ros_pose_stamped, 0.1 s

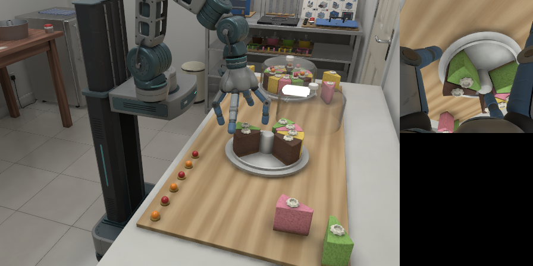R 443 -231 109, 19 -10 -98, 98 0 19, 113, tips 0 -67 157, 124 0 139, 0 65 158, -124 0 138. Base. Camera 619 -1132 574, -28 82 -49, 95 33 0
pose: {position: {x: 0.4435, y: -0.2310, z: 0.1088}, orientation: {x: 0.705, y: 0.701, z: 0.031, w: 0.103}}
gripper: {position: 0.1129}
thumb: {thumb_x: 0.0000, thumb_y: -0.0667, thumb_z: 0.1573}
index: {index_x: 0.1236, index_y: 0.0000, index_z: 0.1385}
middle: {middle_x: 0.0000, middle_y: 0.0652, middle_z: 0.1579}
ring: {ring_x: -0.1241, ring_y: 0.0000, ring_z: 0.1381}
base: {forward: 0.0000, left: 0.0000, turn_left: 0.000}

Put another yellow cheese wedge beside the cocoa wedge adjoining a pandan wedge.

pose: {position: {x: 0.4302, y: -0.1869, z: 0.1187}, orientation: {x: 0.693, y: 0.714, z: 0.025, w: 0.099}}
gripper: {position: 0.1272}
thumb: {thumb_x: 0.0000, thumb_y: -0.0733, thumb_z: 0.1571}
index: {index_x: 0.1239, index_y: 0.0000, index_z: 0.1382}
middle: {middle_x: 0.0000, middle_y: 0.0731, middle_z: 0.1576}
ring: {ring_x: -0.1240, ring_y: 0.0000, ring_z: 0.1380}
